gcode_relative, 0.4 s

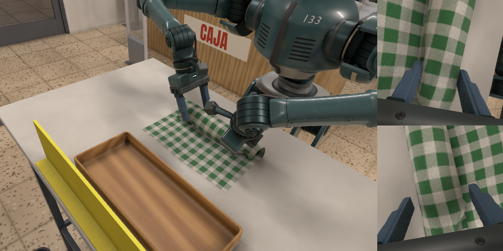R 398 -70 41, -3 38 -92, 100 0 -3, 77. L 400 79 36, -45 -38 -81, -88 0 48, 48. Base. Camera 880 354 498, -57 -53 -62, -72 69 7

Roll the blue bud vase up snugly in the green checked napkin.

T1 G91 G1 X-2.9 Y0.4 Z-3.0 A-0.3 B-16.9 C0.0 S76.8
T2 G91 G1 X0.0 Y0.0 Z0.0 A0.0 B0.0 C0.0 S38.2
